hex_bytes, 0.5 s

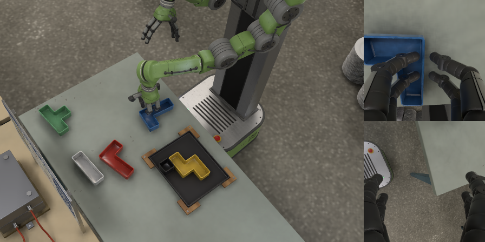R 16 1520 1298, -13 91 -40, -88 -29 -38, 126, tips 18 -74 147, 18 74 147, -18 74 147, -18 -74 147. L -25 1621 1009, 0 100 1, -53 0 85, 15, tips 18 15 146, 18 -15 146, -18 -15 146, -18 16 147. Base. Camera 2512, 6 86 50, 100 -7 0

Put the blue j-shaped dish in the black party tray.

80080080080080080000080080080080080080080080080080080080080280180F800800800F288007CF7FD8008327FF8008397FF8007C0807800800800
